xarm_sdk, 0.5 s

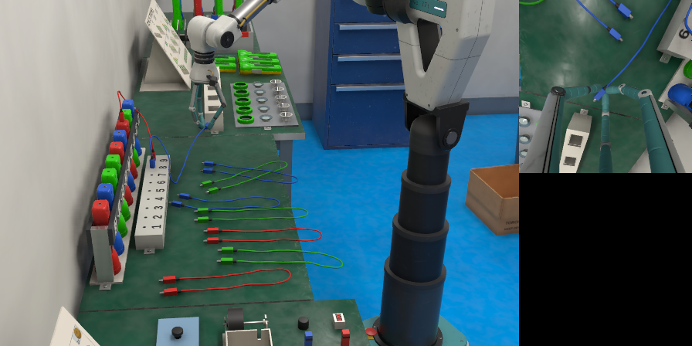R 347 -613 80, 3 -3 -100, 82 -57 4, 5, tips 0 -14 199, 4 3 198, -6 4 198. Base. Camera 1041 1111 863, -41 -79 -45, -89 46 0
arm.set_servo_cartesian([346.7, -612.8, 80.1, 177.7, 0.3, 55.2])
arm.set_gripper_position(26)
arm.move_thumb(0.0, -14.3, 198.8)
arm.move_index(4.3, 3.5, 197.9)
arm.move_middle(-6.3, 4.1, 197.6)
base.move(0.0, 0.0, 0.0)

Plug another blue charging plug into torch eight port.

arm.set_servo_cartesian([370.2, -618.1, 138.0, 167.4, 13.4, 97.0])
arm.set_gripper_position(49)
arm.move_thumb(0.0, 6.8, 190.7)
arm.move_index(-6.7, -13.0, 190.4)
arm.move_middle(4.3, -10.3, 191.1)
base.move(0.0, 0.1, 0.0)
